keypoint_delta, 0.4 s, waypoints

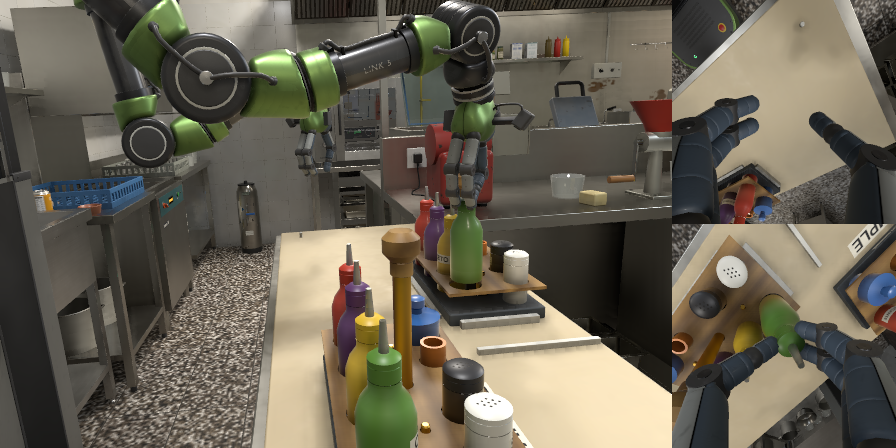R 192 137 704, -11 98 -17, -56 -20 -80, 14, tips 0 -12 141, 12 18 147, -12 19 146. L -49 131 1162, 0 100 0, 59 0 80, 47, tips 0 33 146, 12 -31 147, -12 -31 146. Base. Camera 1238, -1 23 97, 100 5 0

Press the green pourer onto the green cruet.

R498519500492497489508503511t500530481i500467482m500468485 L500500500502500503497500496t500500500i500500500m500500500 B500500500
